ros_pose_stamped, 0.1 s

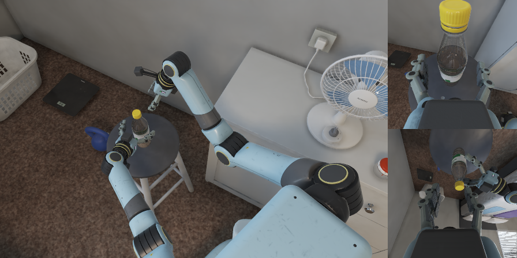R 678 -164 908, 35 23 -91, -65 76 -5, 55. L 709 -100 748, 46 -78 -42, -86 -50 0, 100. Camera 109 187 1799, 37 -36 -86, -68 -73 2
right_pose: {position: {x: 0.6783, y: -0.1645, z: 0.9076}, orientation: {x: -0.343, y: 0.915, z: 0.048, w: 0.208}}
right_gripper: {position: 0.0549}
left_pose: {position: {x: 0.7086, y: -0.0995, z: 0.7479}, orientation: {x: 0.730, y: -0.419, z: 0.469, w: 0.269}}
left_gripper: {position: 0.1001}

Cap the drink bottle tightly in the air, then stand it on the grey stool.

right_pose: {position: {x: 0.6783, y: -0.1643, z: 0.9078}, orientation: {x: -0.343, y: 0.915, z: 0.047, w: 0.208}}
left_pose: {position: {x: 0.6899, y: -0.0662, z: 0.7524}, orientation: {x: 0.729, y: -0.419, z: 0.469, w: 0.270}}
